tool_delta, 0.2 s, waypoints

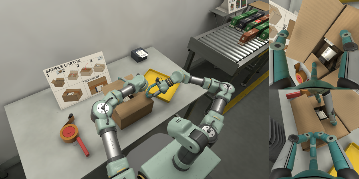R 142 857 727, -79 57 -22, 4 41 91, 0, tips 0 -11 146, 7 2 146, -6 0 145. L -18 849 766, -37 78 50, 93 31 20, 142, tips 0 83 147, 71 -41 147, -71 -41 146. Base. Camera 1015, 4 74 67, 100 -6 0

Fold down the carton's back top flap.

R497513512500500500499t500502500i498499499m503504500 L498501504499499500500t500500499m500502500 B500500500
